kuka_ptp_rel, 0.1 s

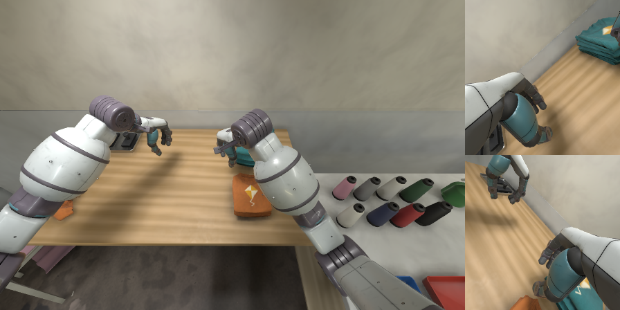R joints 49 13 -33 117 19 -95 17, 649 17 146, 0 -1 -100, 91 42 -1, 40, tips 21 28 153, 30 88 155, 6 88 154. L joints 50 45 -24 110 45 -80 17, 710 287 147, -5 1 -100, -96 26 5, 40, tips 22 -28 153, 30 -88 154, 6 -89 155. Torso joints 489. Base. Head 0 48. Camera 189 0 673, 67 0 -74, 0 -100 0

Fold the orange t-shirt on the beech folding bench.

R: PTP_REL {A1 0.03, A2 -0.06, A3 -0.09, A4 0.04, A5 -0.10, A6 -0.08, A7 0.05}
R: GRIP(40.1)
L: PTP_REL {A1 -0.10, A2 0.09, A3 0.10, A4 0.04, A5 0.09, A6 0.08, A7 -0.03}
L: GRIP(40.1)
SET_base({forward -0.9, left 2.9, turn_left 0.00})
